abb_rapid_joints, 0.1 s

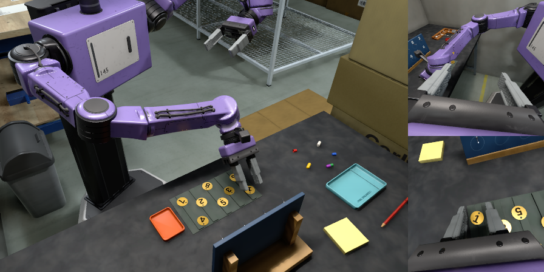R joints 82 12 86 69 11 95 62, 688 -76 890, 63 -30 -72, -42 -91 0, 38. L joints 150 58 31 108 28 -77 101, 441 143 1139, -14 -92 -37, -97 21 -14, 94. Torso joints 720. Camera 904 -635 1554, -42 63 -65, 83 56 1
T_ROB_R: MoveAbsJ [81.6,12.2,86.0,69.3,11.1,94.7,62.1], vmax, fine, tool0;
T_ROB_R: g_MoveTo 38.0;
T_ROB_L: MoveAbsJ [150.4,58.1,30.6,107.7,27.9,-76.7,100.9], vmax, fine, tool0;
T_ROB_L: g_MoveTo 94.0;
Set_torso [719.7];

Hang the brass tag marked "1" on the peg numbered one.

T_ROB_R: MoveAbsJ [80.3,10.5,85.4,66.8,10.4,94.6,63.8], vmax, fine, tool0;
